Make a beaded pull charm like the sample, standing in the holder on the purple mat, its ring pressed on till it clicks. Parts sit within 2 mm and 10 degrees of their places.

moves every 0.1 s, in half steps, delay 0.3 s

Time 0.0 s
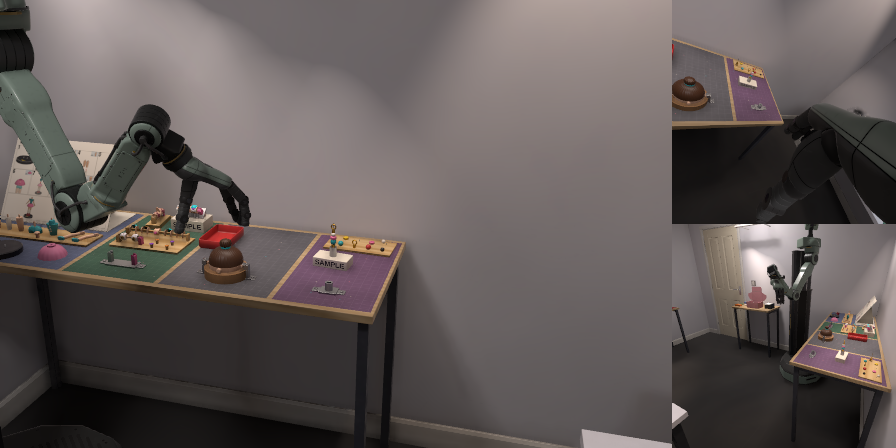C520 R433629608500600500585500553115t519487648i527625649m505626650r484626645e357628624

hold
B500500498
B500500492
B500500484
B500500476
R499500498 B500500469
B500500462
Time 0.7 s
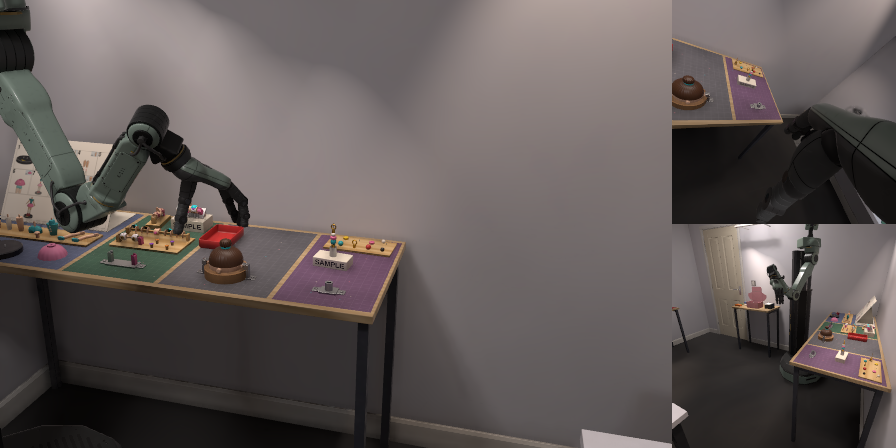C520 R433629606500600500585500552115t519487648i527625649m505626650r484626645e356628624

R499500498 B500500456
B500500451
B500500446
B500500441
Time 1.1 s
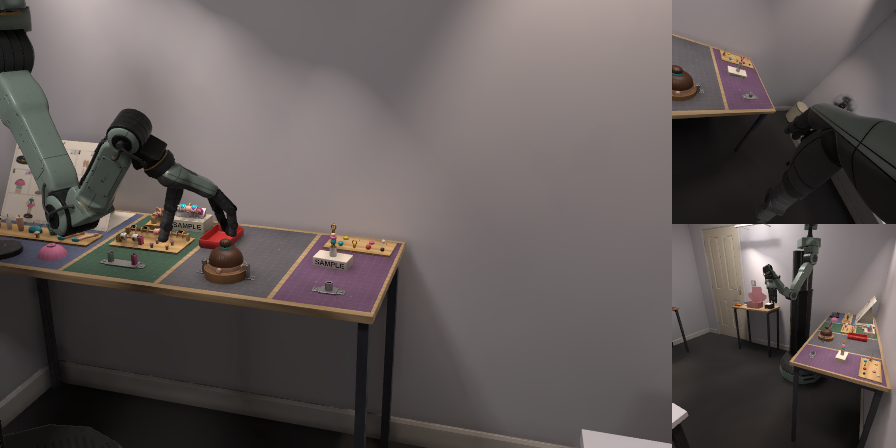C520 R429629594500600500590500544115t519487648i527625649m505626650r484626645e354628618

B500500438
R499500498 B500500436
B500500435
B500500434
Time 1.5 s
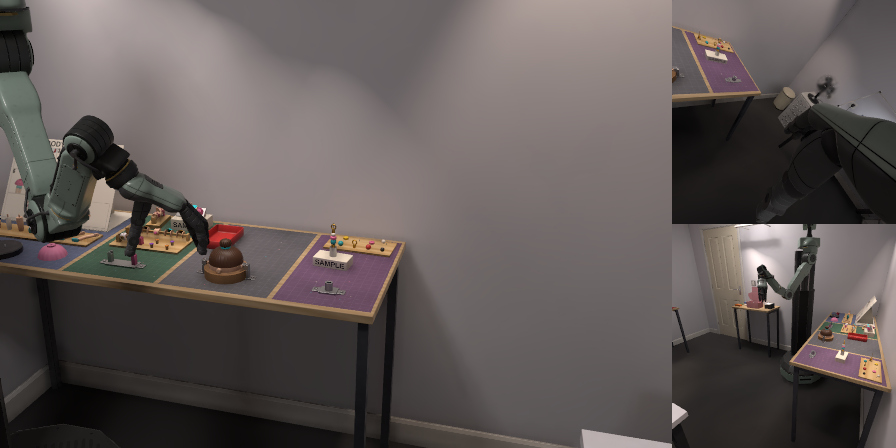C520 R418629572500600500596500529115t519487648i527625649m505626650r484626645e348628608

B500500434
B500500435
B500500438
B500500441
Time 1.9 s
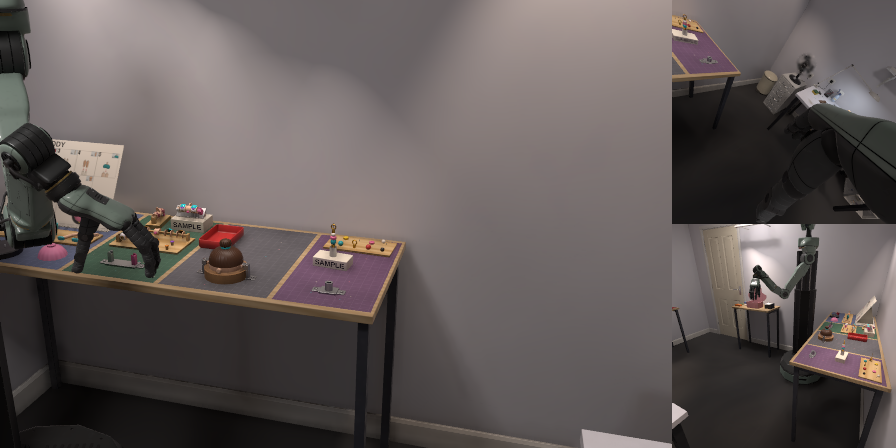C520 R397629545500600500600500507115t519487648i527625649m505626650r484626645e338628597

B500500445
B500500449
R501498502 B500500455
B500500461
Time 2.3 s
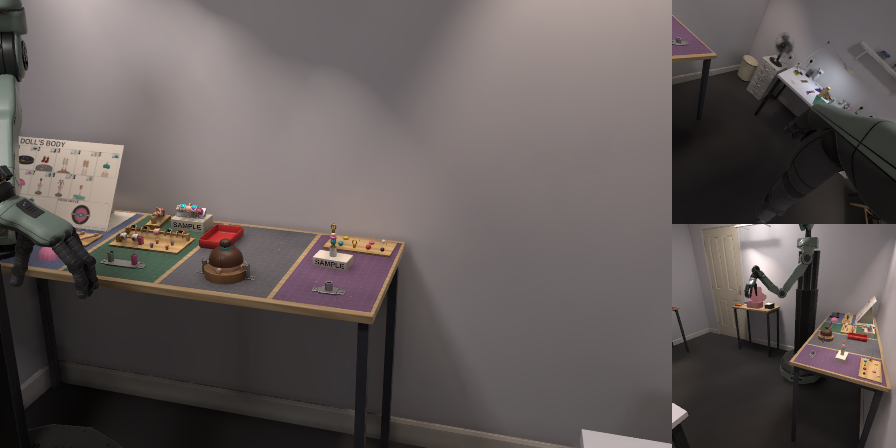C520 R376629526500600500599500488115t519487648i527625649m505626650r484626645e328628588

B500500468
R501500502 B500500475
B500500482
R504500502 B500500490
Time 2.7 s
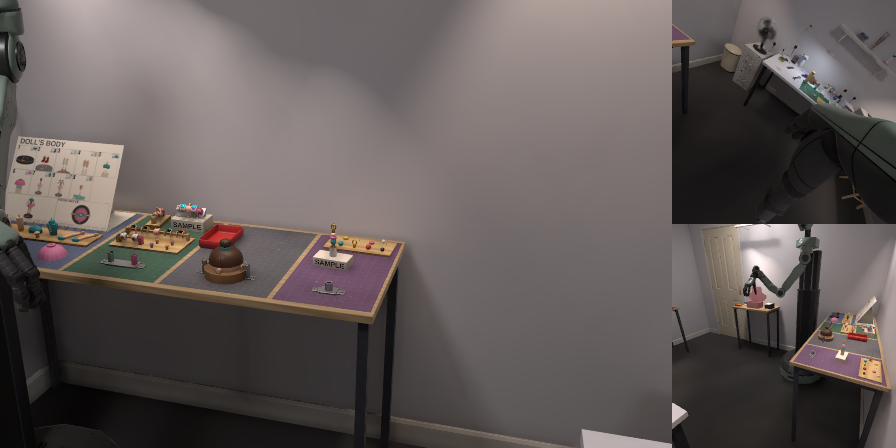C520 R359629516500600500597500475115t519487648i527625649m505626650r484626645e319628583

B501500497
B505500501
R500500500 B512500503
B519500504
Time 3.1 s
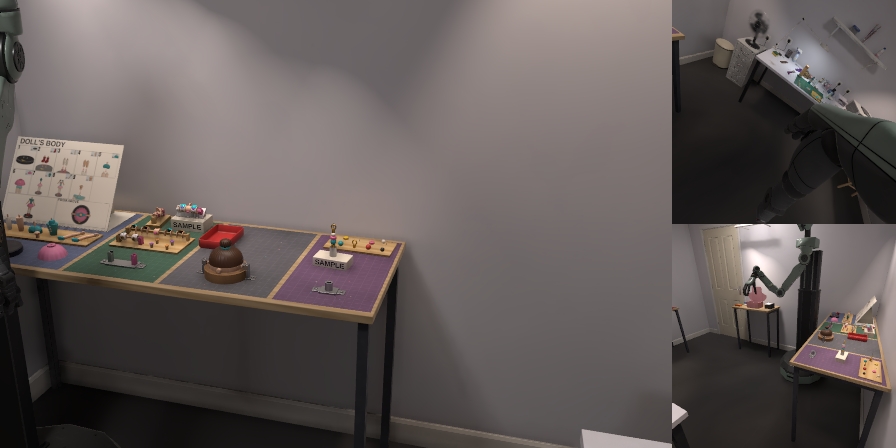C520 R353629513500600500595499470115t519487648i527625649m505626650r484626645e315628582

B526500506
B532500507
B538500508
B543500509
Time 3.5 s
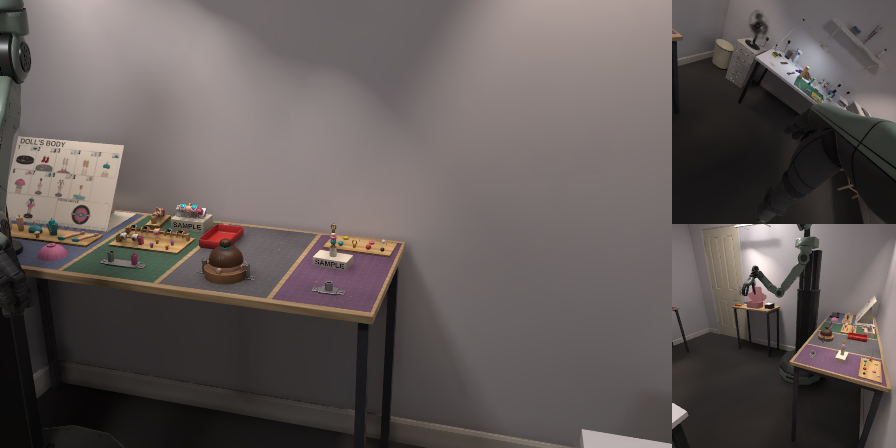C520 R359629512501600500596499471115t519487648i527625649m505626650r484626645e320628581

B548501510
B552501511
B556501510
B559501510
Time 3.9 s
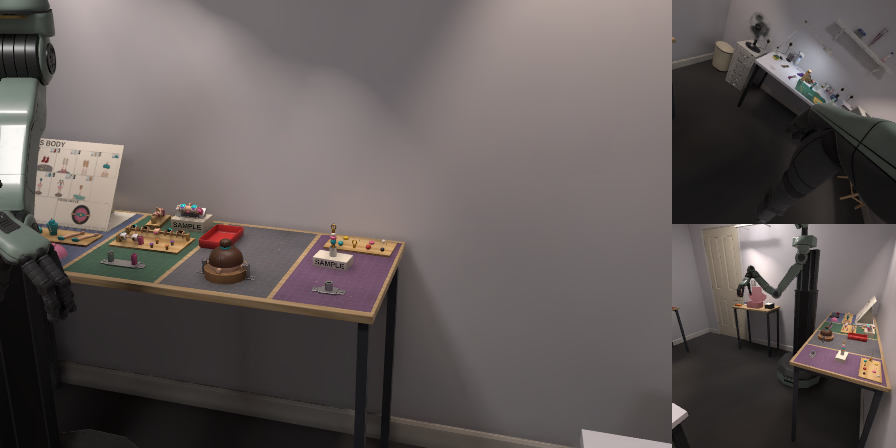C520 R380629508500600500596499473115t519487648i527625649m505626650r484626645e337628577

B561501511
B562501511
B563501512
B563501512
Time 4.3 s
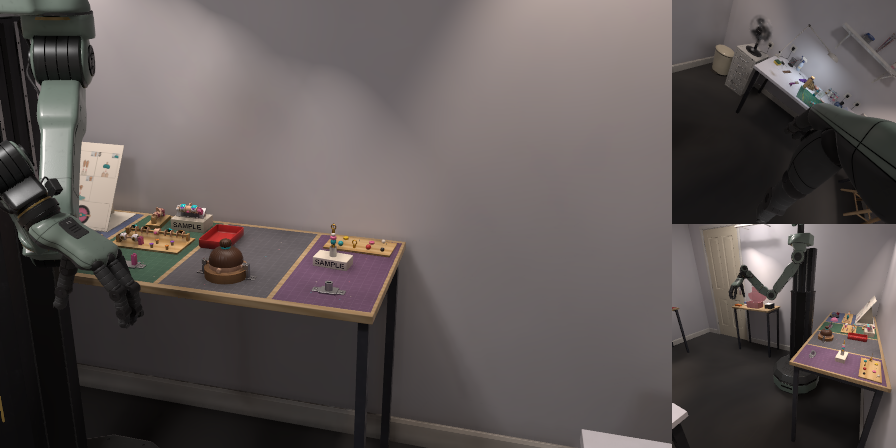C520 R409629505500600500597500477115t519487648i527625649m505626650r484626645e363628571

B562501512
B560501511
B558500510
B555500510
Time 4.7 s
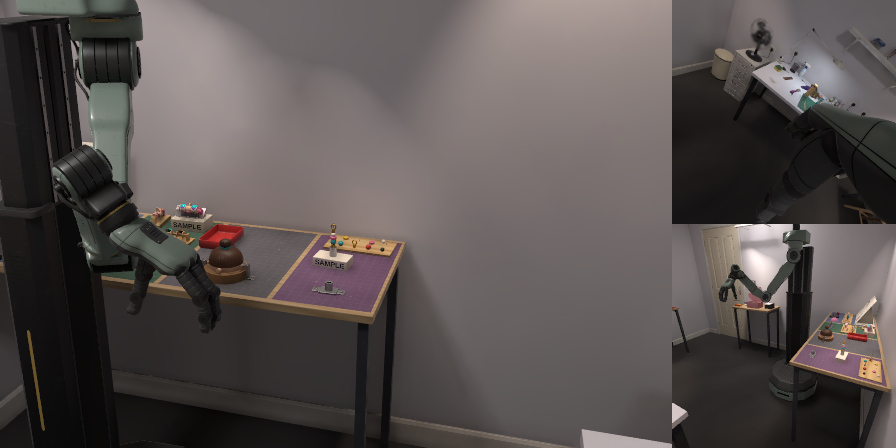C520 R442629502500600500598500481115t519487648i527625649m505626650r484626645e393628567

B550500511
B546501510
B541500509
B535500506
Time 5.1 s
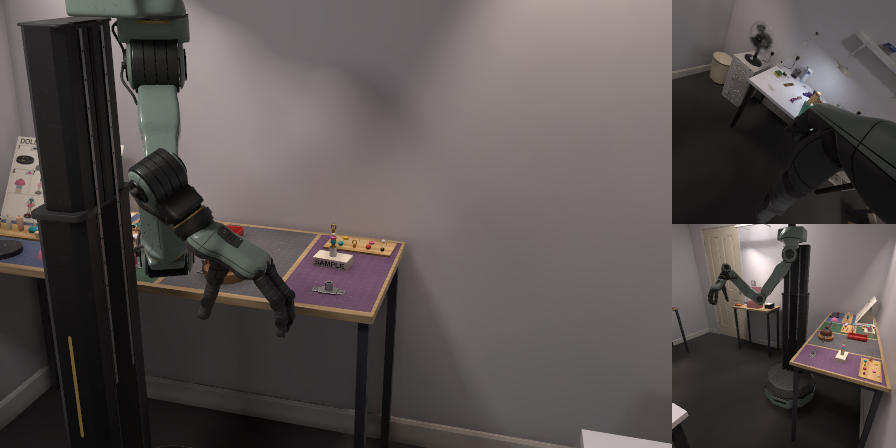C520 R471629500500600500599500484115t519487648i527625649m505626650r484626645e421628563

B529500506
B523500505
B516500503
B508500502
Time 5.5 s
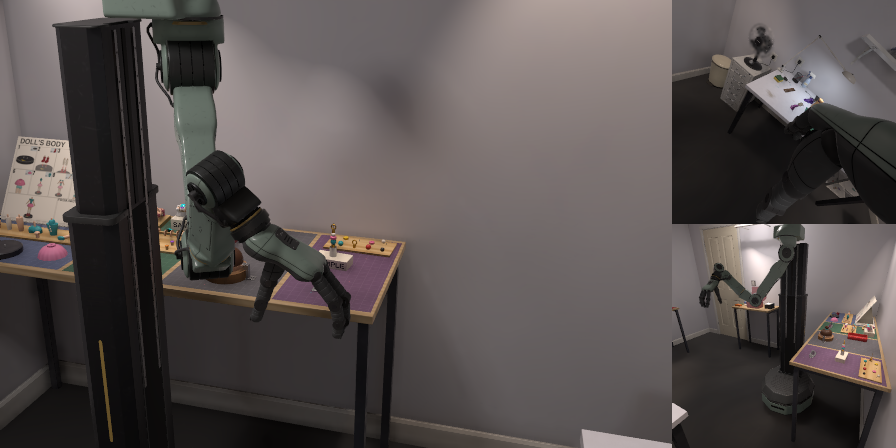C520 R491629499500600500599500486115t519487648i527625649m505626650r484626645e440628561

hold
hold
hold
hold
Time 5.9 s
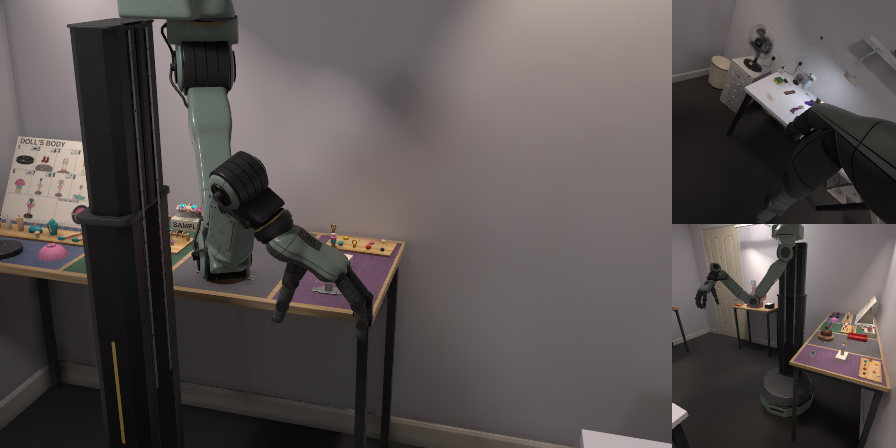C520 R498629499500600500599500487115t519487648i527625649m505626650r484626645e449628560

hold
hold
Ri498500500m500485500r500494501
Ri495500500m500453488r500468498
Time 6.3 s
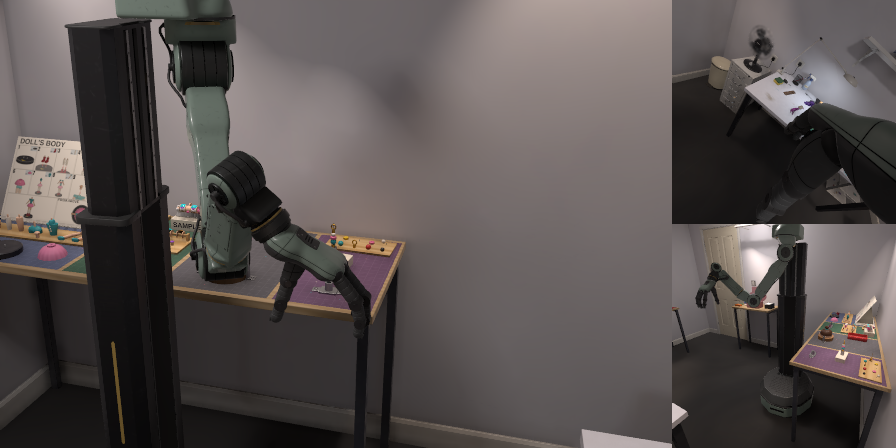C520 R497629499500600500599500487115t519487648i527625649m505626650r484626645e448628560

Ri493500499m502433460r501430472
Rm503445443r503431442
Rm503474453r505460441
Rm501494477r503489464
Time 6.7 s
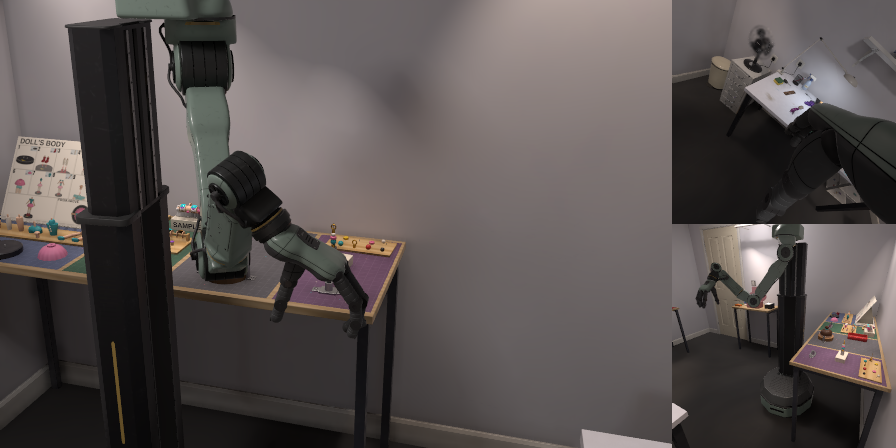C520 R497629499500600500599500487103t519487648i524625649m505593645r483605646e448628560

Rm500499493
Rr500500494
Rr500501496
hold
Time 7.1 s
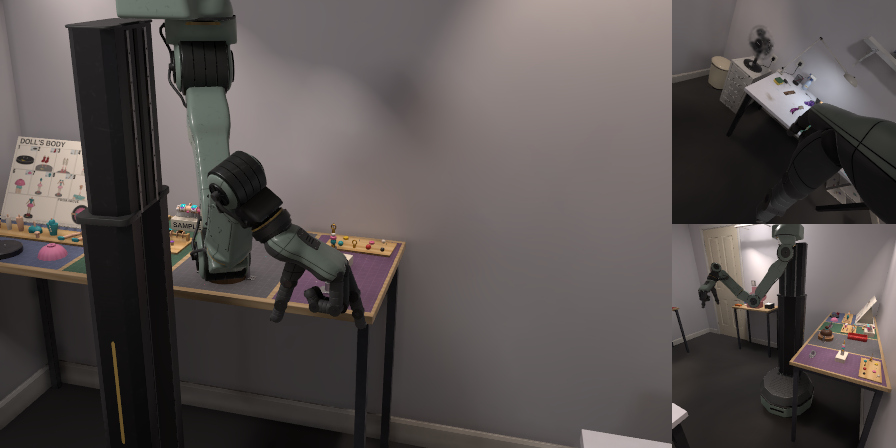C520 R497629499500600500599500487083t520487647i520625648m508553591r486549585e448628560

hold
R503504513499498498500t500501500i499495501
R504504518t500504501i499489502
Rt500507501i500487501
R501500502t500509501i500487501
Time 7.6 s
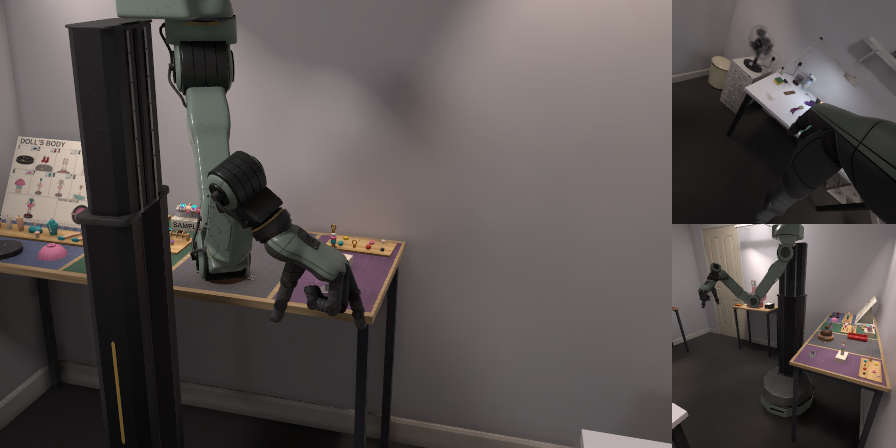C520 R497629499500600500599500487083t519487647i520625648m508552589r487549580e448628560

Rt500511500i500489500
Rt500511500i500490498
Rt500511500i500489492
Rt500510499i501490487
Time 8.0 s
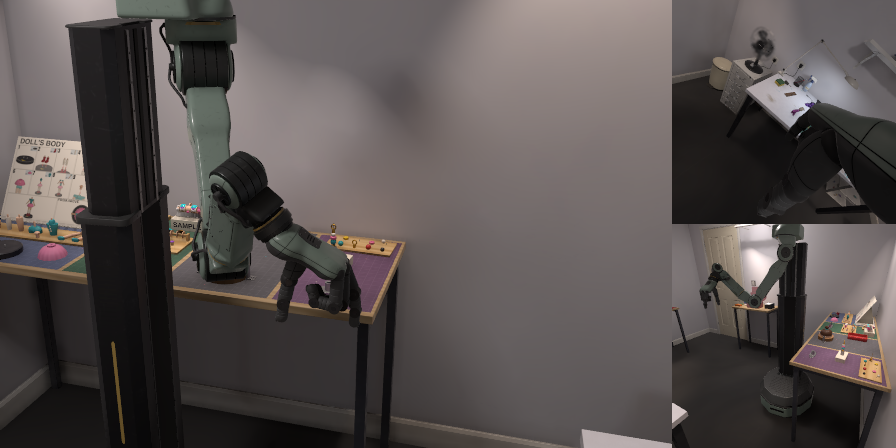C520 R498629502501600499599499488071t520492649i519613650m508552589r487549580e448629562

Rt500510495i502490484
Rt500511487i502491488
Rt502511482i502491494
Rt502509485i502490498
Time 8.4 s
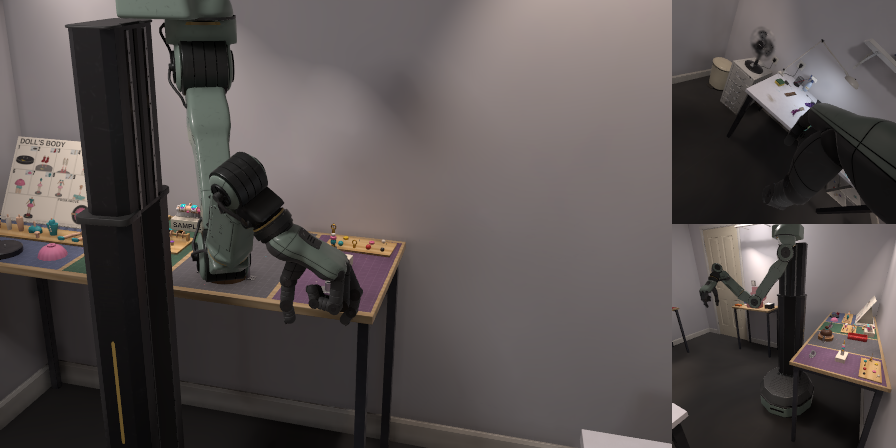C520 R498629501501600499599499488047t520507649i520596642m508552589r487549580e448629562

Rt501508492i501490500
Rt501509497i501495500
Rt500509499i500496500
hold
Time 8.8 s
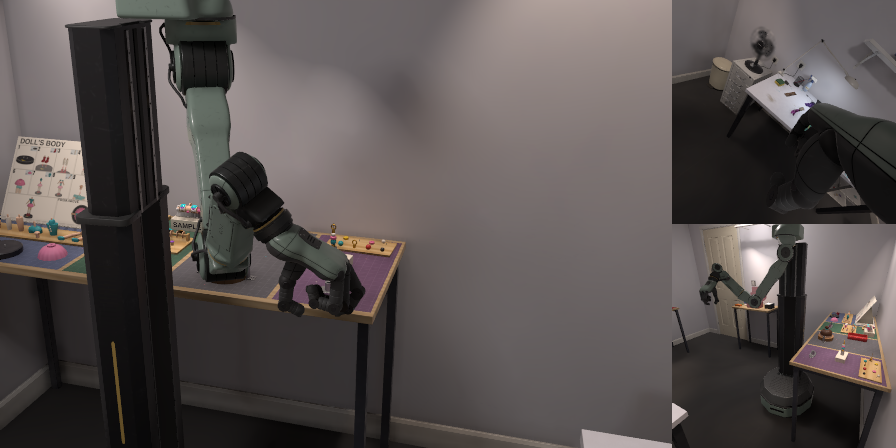C520 R498629501501600499599499488027t522522632i523584631m508552589r487549580e448629562

Rt500506500
Rt500501500
Rt500501500
Rt500502500
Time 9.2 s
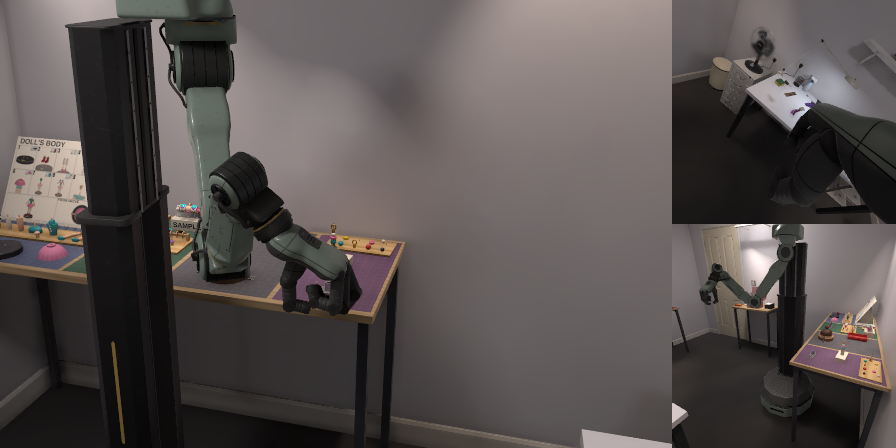C520 R498629501501600499599499488014t522532629i523577631m508552589r487549580e448629562

R509502508500496500500t500500499i500498499
R522506521500494500500t501500500i500499500
R539512540500490500500
R558516558500486500500t500503499i500498499m500500499r500500499
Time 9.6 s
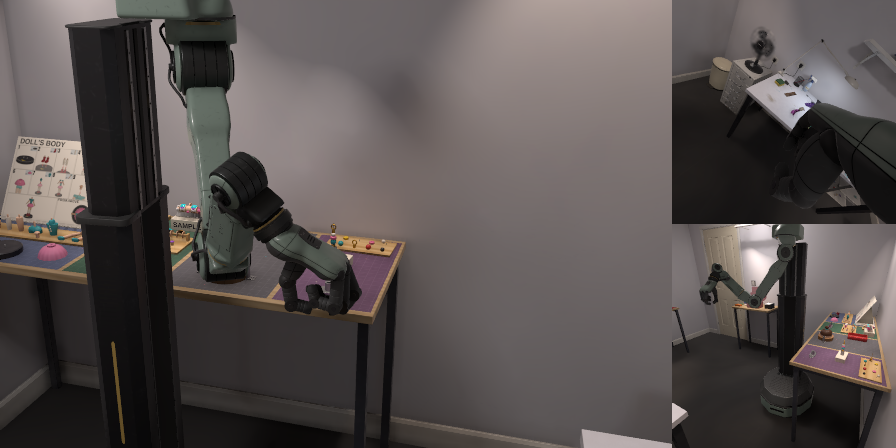C520 R498629501501600499599499488011t522534629i523577631m508552589r487549580e448629562

R567520569500484500500t499500500i500500499m500501500
R571520574500482500500t500501500i500501500m500500501r500499500
R568522577500482500500t500501501i500501501m500500501r500500501
R566520578500482500500
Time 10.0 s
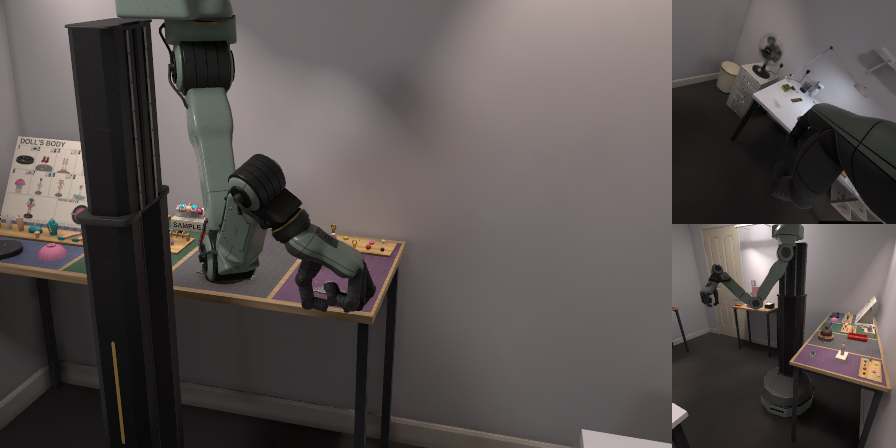C520 R506632510501600499600499496010t523535628i524576631m508552589r487549580e452631567

R563520580502484499500t500501500
R561520584502484499500
R555520586502482499500
R553518588502482499500
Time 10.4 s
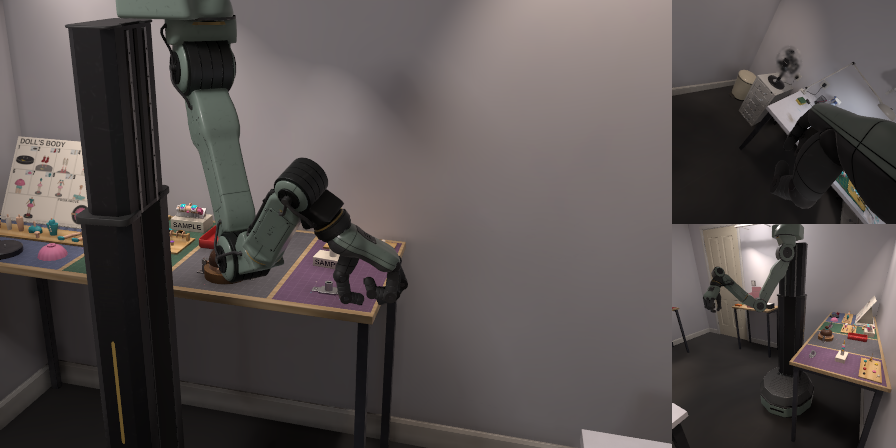C520 R521636526500600499600500509009t522536629i524576631m508552590r487548580e458634575

R549516589502484499500
R546516591502484499500
R543516594502482499500
R540516596500482500500
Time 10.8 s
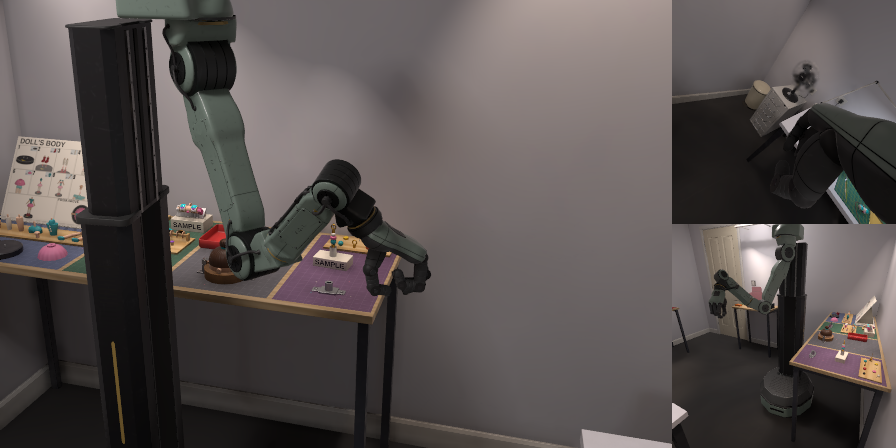C520 R534641545500600499597500522009t522537629i524576631m508552590r487549580e461637585

R535516597500482500500
R531514598502482499500
R528514600502484499500
R525512600502484499500
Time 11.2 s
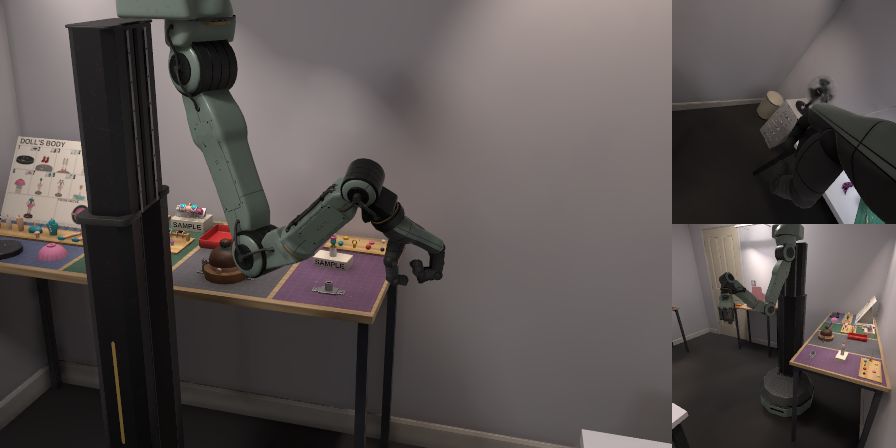C520 R544644566500600499594500535009t522537629i524576631m508552590r487549580e464639594

R521512601502482499500
R519512602502482499500
R515512603502484499500
R510510604502484499500
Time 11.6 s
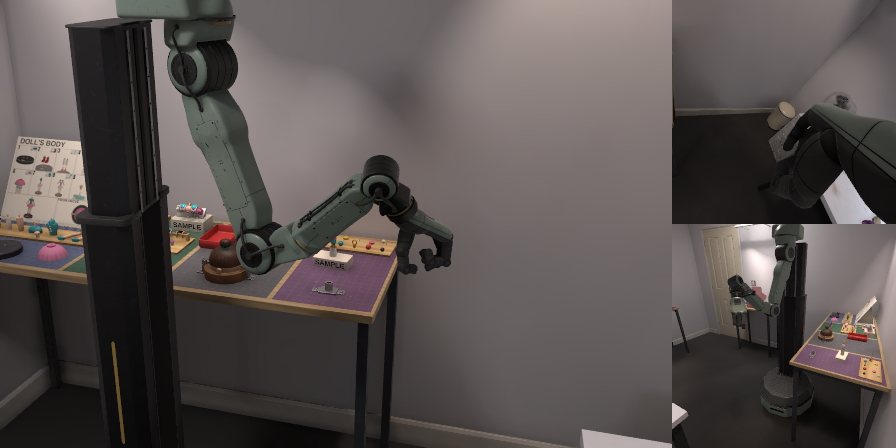C520 R550648588500600499588500547009t522537629i524576631m508552590r487549580e464641602

R507508603502482499500
R503508604502482499500
R499510602503482500500
R496508602503484500500
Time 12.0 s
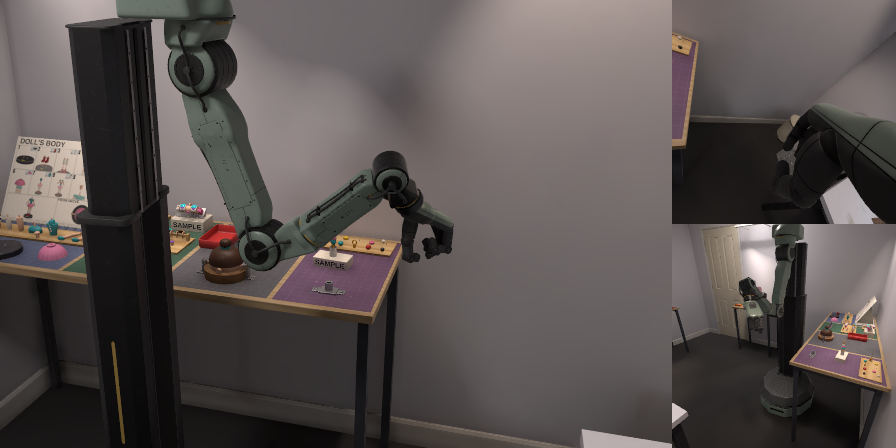C520 R554650611500600499581500558009t522537629i524576631m508552590r487549580e464642610

R492506603502484499500
R487506604502482499500
R483506602503482500500
R479504603501482502500
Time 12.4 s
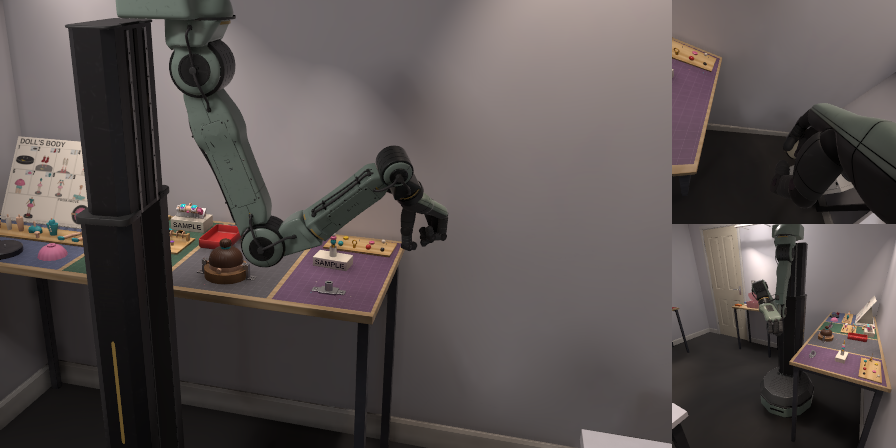C520 R554652632500600499574500567009t522537629i524576631m508552590r487549580e464642616

R475504601500482500500
R472504601502482499500
R468504599503484500500
R464502597503484500500
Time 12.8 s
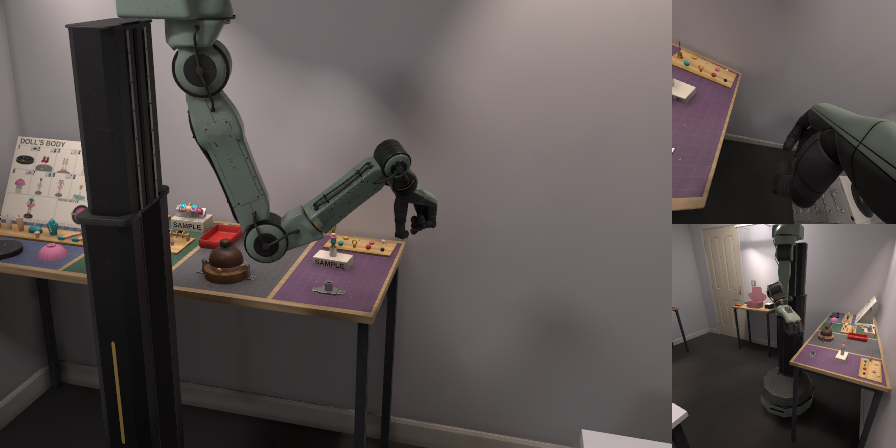C520 R550653658500600499563501578009t522537629i524576631m508552590r487549580e463643623

R460502595503482500500
R457502595503482500500
R454500594502482499500
R452500591500482500500
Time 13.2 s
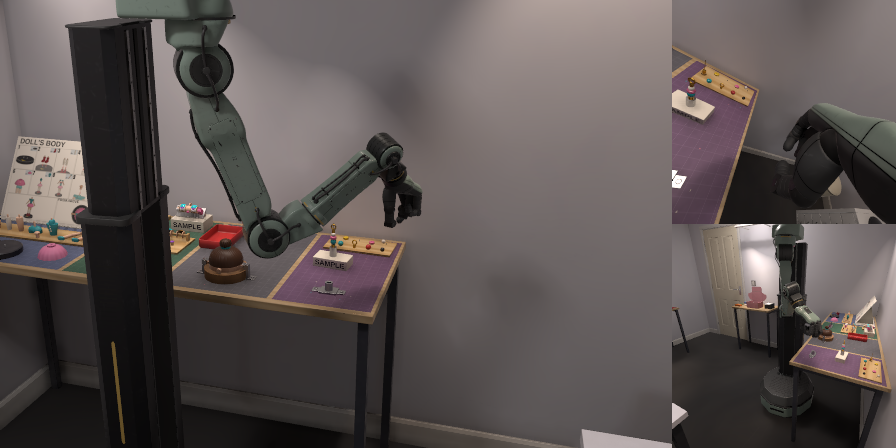C520 R543654680500600499552500585009t522537629i524576631m508552590r487549580e462642629

R450500585501482502500
R450500579503484500500
R461500564503486500500
R472500545501490502500
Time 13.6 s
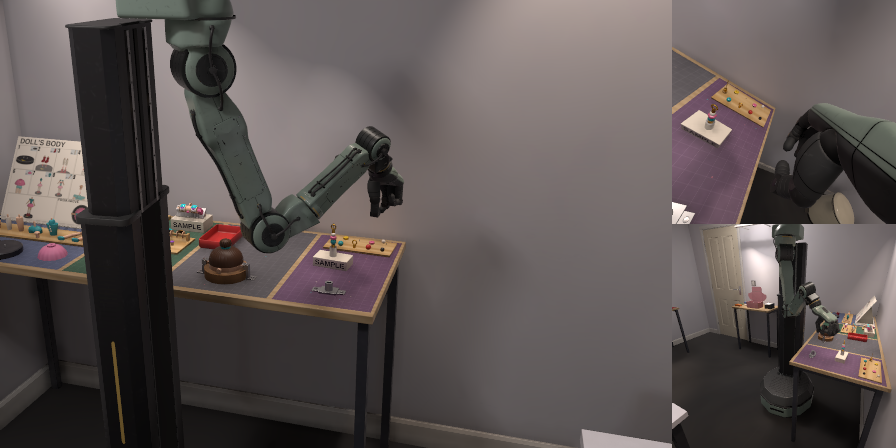C520 R533655701500600499540501592009t522537629i524576631m508552590r487549580e461642635

R484500525
R493500511503498500500
R497500505
hold
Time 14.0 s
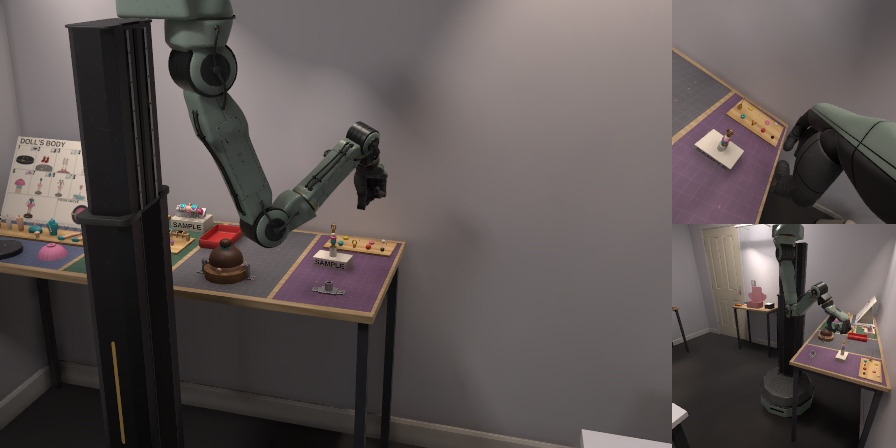C520 R524655715500600499530501595008t522537629i524576631m508552590r487549580e461641641

R500500500500500500500
hold
hold
hold
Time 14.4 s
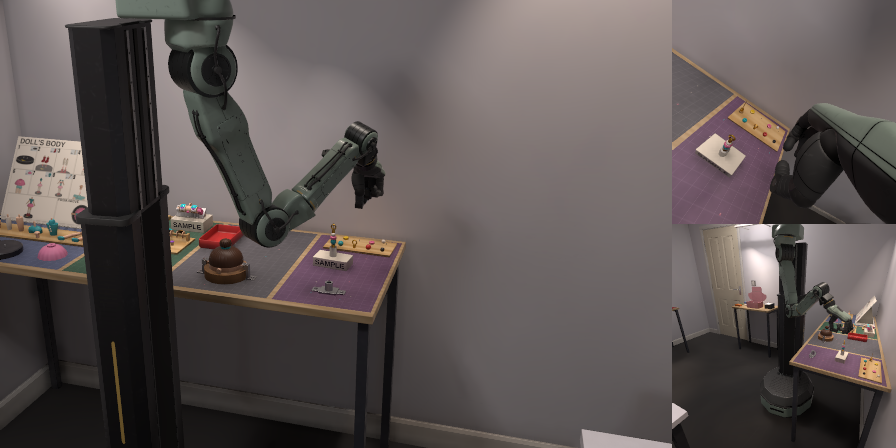C520 R523655717500600500529500596008t522537629i524576631m508552590r487549580e460641641

R499504498
R500518500e500518500
R500536500e500536500
R500548500e499544498
R502548499e499542498
R500546500e499542498
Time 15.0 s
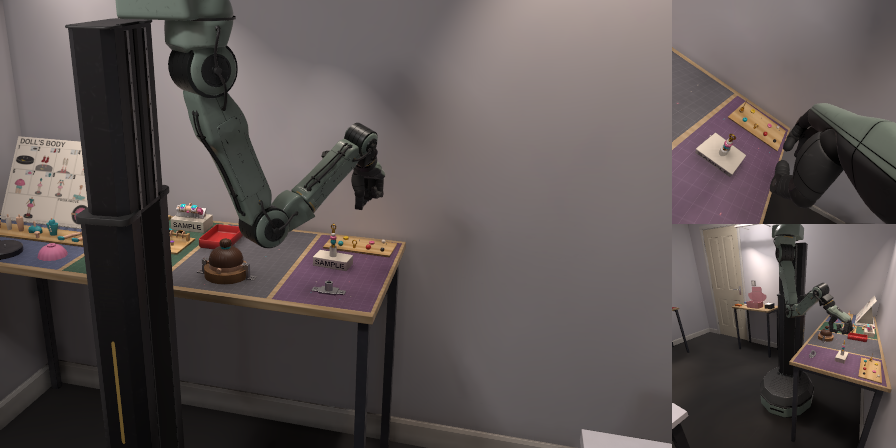C520 R523656717500600500529500596008t522537629i524576631m508552590r487549580e460642641

R500540500e500542500
R500540500e500540500
R500536500e501538502
R500524500e505536503
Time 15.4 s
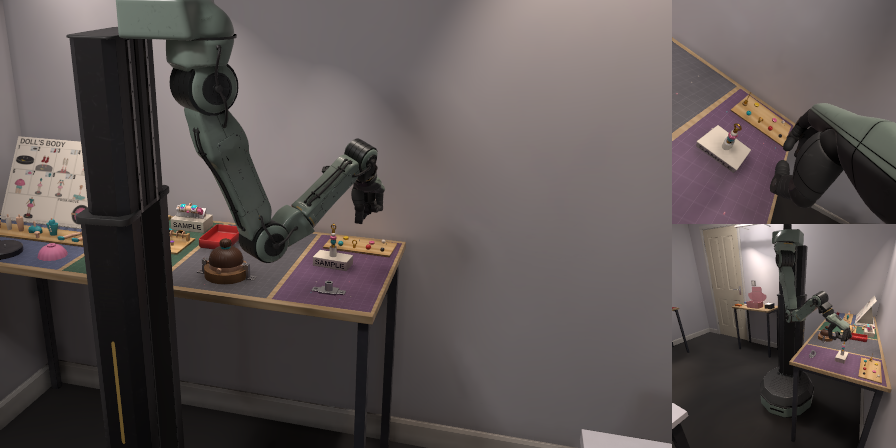C520 R523667717500600500529500596008t522537629i524576631m508552590r487549580e460652640

hold
hold
hold
hold
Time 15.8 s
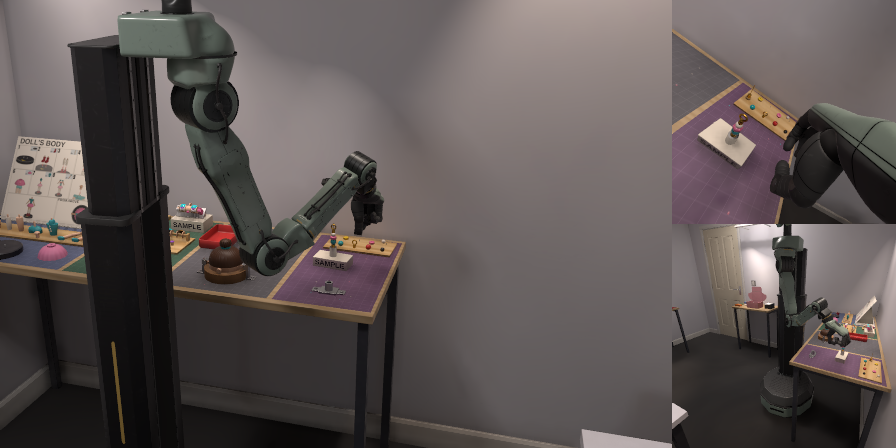C520 R523675717500600500529500596008t522537629i524576631m508552590r487549580e460661641

hold
R496500518
R492500539500502500500
R489500564500506500500
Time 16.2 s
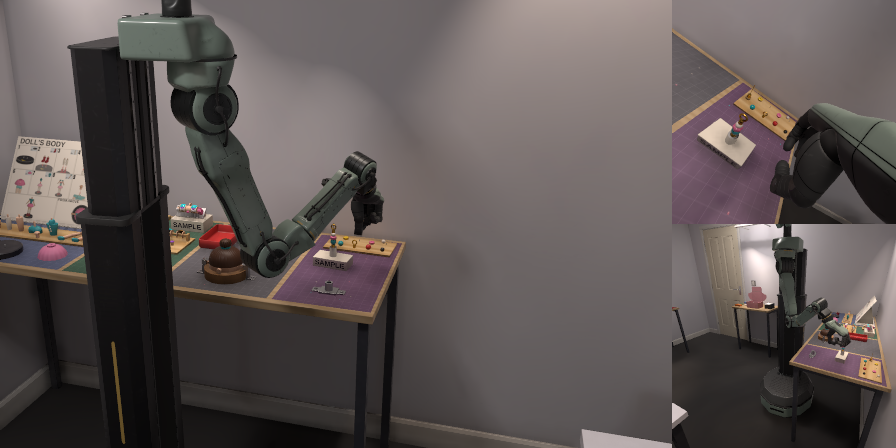C520 R523675717500600500529500596008t522537629i524576631m508552590r487549580e460661641

R485502585500508500500
R480502597500508500500
R474506599500508500500
R468508599
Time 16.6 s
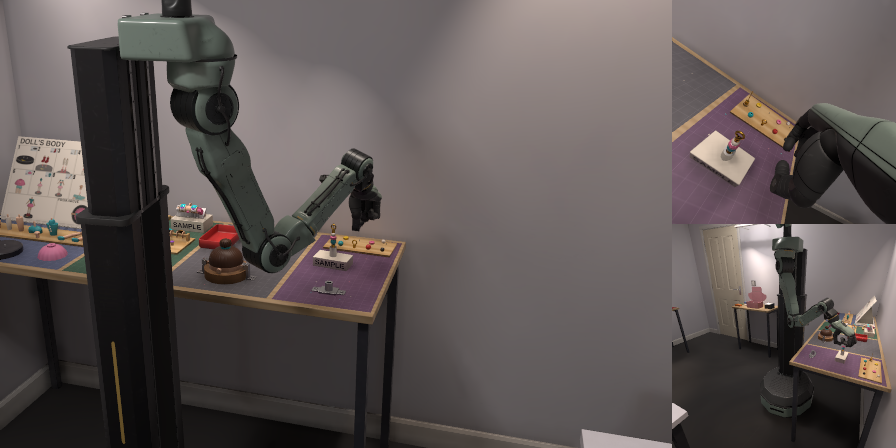C520 R521675728500600500532500595008t522537629i524576631m508552590r487549580e461660645

R463512595502502499500
R456518593
R452522591
R453522585
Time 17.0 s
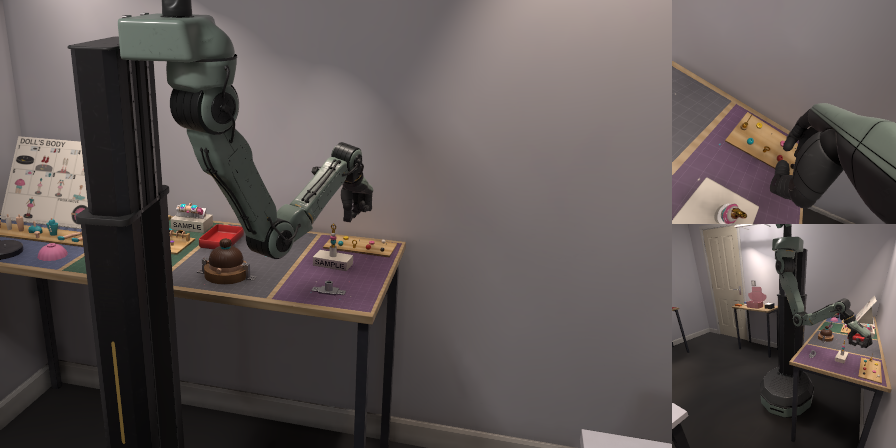C520 R516676747499600499536501593008t522537629i524576631m508552590r487549580e462656657

R456522573
R470524549
R484526525
R495520509
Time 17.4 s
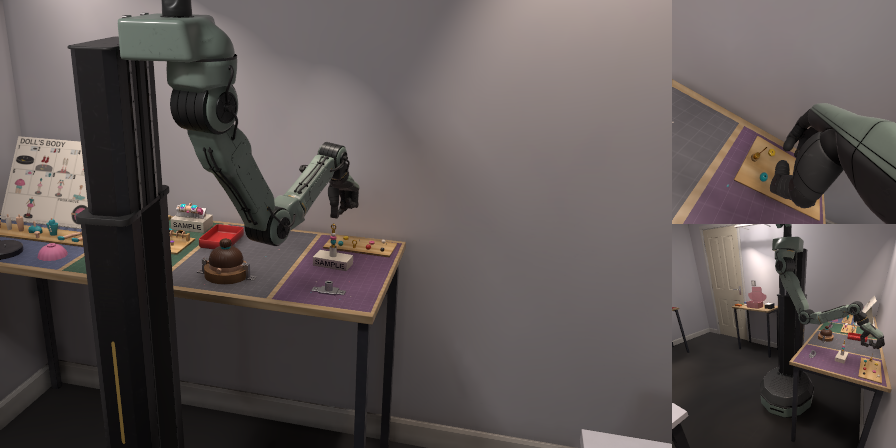C520 R505681769499600499536501593008t522537629i524576631m508552590r487549580e460651667

R498512501
hold
hold
R500500500
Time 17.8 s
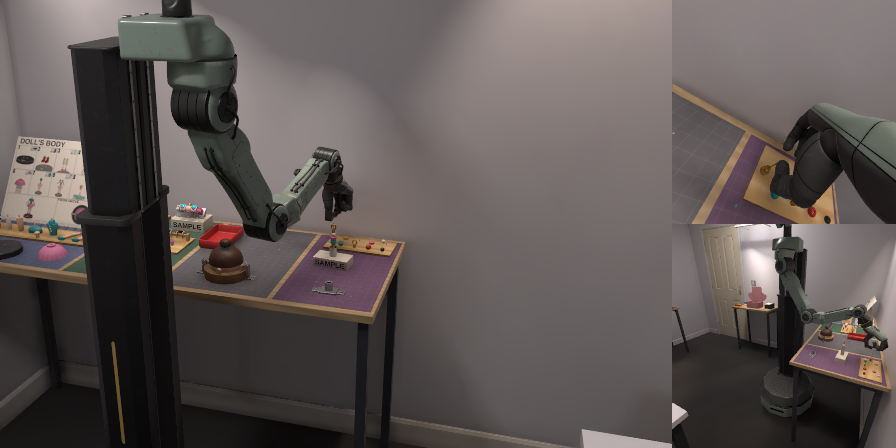C520 R502686774500600500536500593008t522537629i524576631m508552590r487549580e458650670

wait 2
R503514500
R503530500
R503544500
R503548500
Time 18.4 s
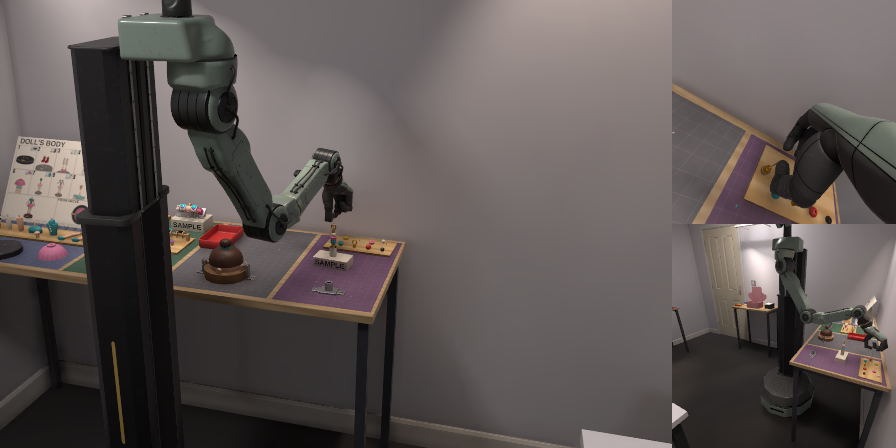C520 R502686774500600500536500593008t522537629i524576631m508552590r487549580e458650670

R500544500
R499536498t500501500i500498500
R499526498t500504500i501495500
R500516500
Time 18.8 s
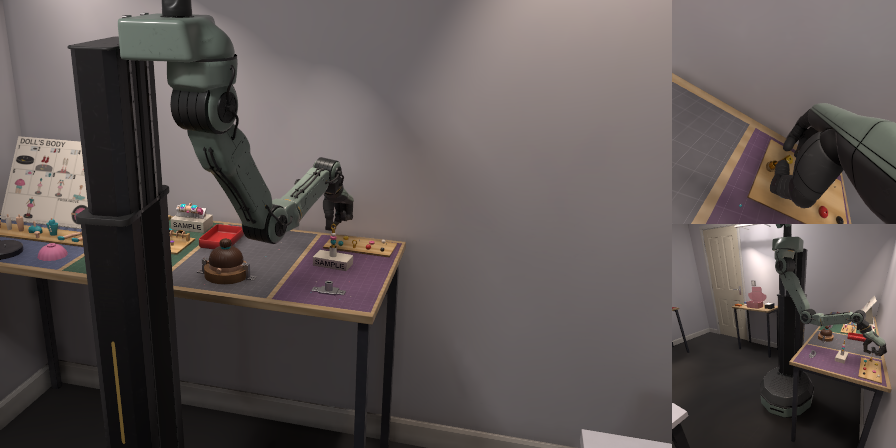C520 R502695774500600500536501593008t522537629i524576631m508552590r487549580e457651669

R500510500i501495500
Rt500502500i500496500
hold
Rt500503500i500497500
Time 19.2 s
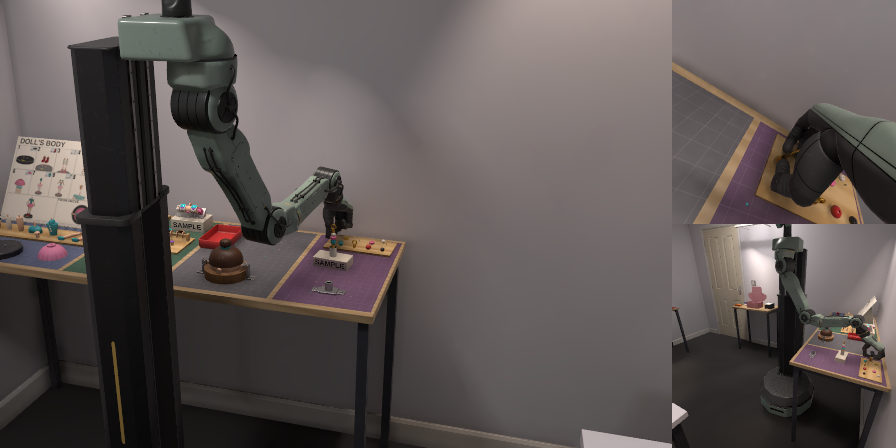C520 R502701774500600500536500593004t522539629i524572631m508552590r487549580e457651668

Rt500504500i501495500
Rt500499500i500497500
Rt500501499i500498498m500500499r500500499
Rt500503497i500496496m500500496r500500496
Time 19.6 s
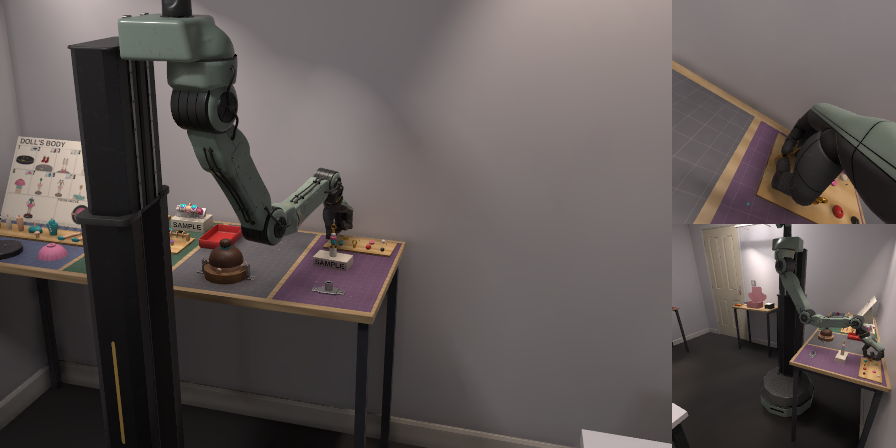C520 R502702774500600500536500593000t522541629i525569631m508552590r487549580e457652668

Rt501505497i501497497
Rt501505498i501496498m500500496r500500496
Rt500504499i500497499m500500496r500500497
R500500500t500503500i500498500m500500496r500500497
